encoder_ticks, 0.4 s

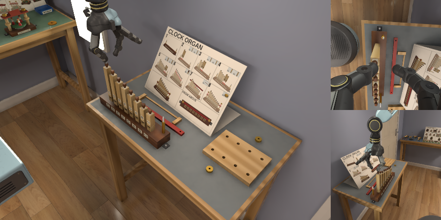R joints -2 23 16 113 -11 41 28, 643 150 259, 6 0 -100, 100 -6 6, 27, tips 0 -27 177, 30 123 158, 0 23 178, -30 122 159. Torso joints 593. Camera 124 -609 796, 54 49 -68, 67 -74 0
2026,2315,2227,3335,1921,2520,2363,27,0,-27,177,30,123,158,0,23,178,-30,122,159,593

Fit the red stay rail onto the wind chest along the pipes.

2027,2302,2228,3336,1924,2524,2361,26,0,-26,176,30,125,156,0,23,178,-30,126,156,594
